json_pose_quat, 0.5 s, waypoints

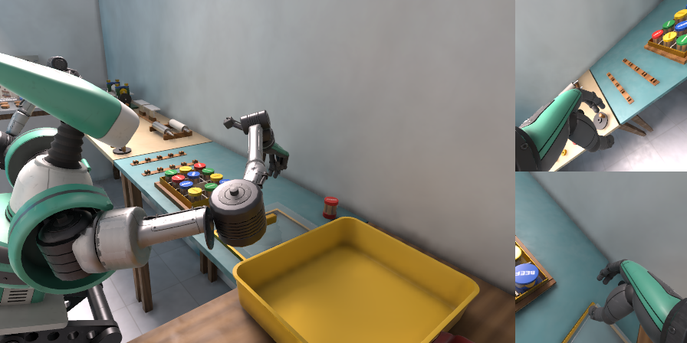R 659 -47 112, -1 3 -100, 93 37 0, 53, tips 15 13 124, 24 80 125, 6 81 125, -10 41 66, -21 39 60. L 314 569 187, -1 0 -100, -100 0 1, 54, tips 15 -12 125, 24 -81 126, 6 -81 125, -10 -40 66, -21 -39 60. Base. Camera 81 -819 541, 53 75 -39, 83 -56 4
{"right": {"position": [0.659, -0.047, 0.112], "rotation": [0.012, -0.562, -0.827, -0.008], "gripper": 0.053, "thumb": [0.015, 0.013, 0.124], "index": [0.024, 0.080, 0.125], "middle": [0.006, 0.081, 0.125], "ring": [-0.010, 0.041, 0.066], "little": [-0.021, 0.039, 0.060]}, "left": {"position": [0.314, 0.569, 0.187], "rotation": [0.002, 0.707, -0.707, -0.003], "gripper": 0.054, "thumb": [0.015, -0.012, 0.125], "index": [0.024, -0.081, 0.126], "middle": [0.006, -0.081, 0.125], "ring": [-0.010, -0.040, 0.066], "little": [-0.021, -0.039, 0.060]}, "base": [0.000, 0.000, 0.000]}

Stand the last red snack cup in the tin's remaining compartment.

{"right": {"position": [0.802, -0.181, 0.098], "rotation": [0.001, -0.770, -0.638, 0.000], "middle": [0.006, 0.080, 0.125], "ring": [-0.010, 0.040, 0.065]}, "left": {"gripper": 0.055, "index": [0.024, -0.082, 0.126], "ring": [-0.010, -0.040, 0.065], "little": [-0.021, -0.039, 0.059]}}
